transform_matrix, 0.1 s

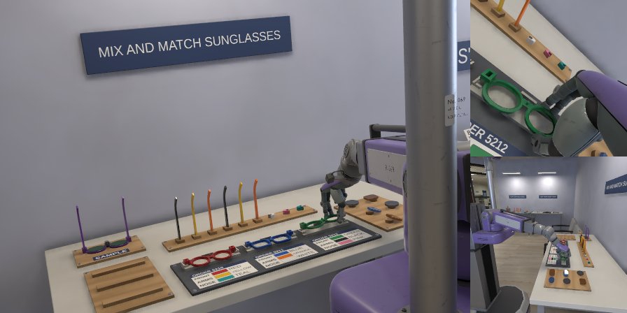R 666 -160 33, 1 0 -100, 100 2 1, 35, tips 15 20 122, 24 70 123, 6 69 123, -8 28 65, -17 31 57. Base. Camera -443 560 534, 91 -36 -22, -39 -92 -10
matrix: -0.024 1.000 0.009 0.666 1.000 0.024 0.003 -0.160 0.002 0.009 -1.000 0.033; gripper: 0.035; thumb: 0.015 0.020 0.122; index: 0.024 0.070 0.123; middle: 0.006 0.069 0.123; ring: -0.008 0.028 0.065; little: -0.017 0.031 0.057
base: 0.000 0.000 0.000

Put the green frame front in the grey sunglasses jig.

matrix: -0.008 1.000 0.030 0.665 0.999 0.007 0.038 -0.161 0.037 0.030 -0.999 0.026; gripper: 0.020; thumb: 0.016 0.043 0.116; index: 0.023 0.057 0.121; middle: 0.005 0.059 0.119; ring: -0.008 0.029 0.063; little: -0.017 0.031 0.058
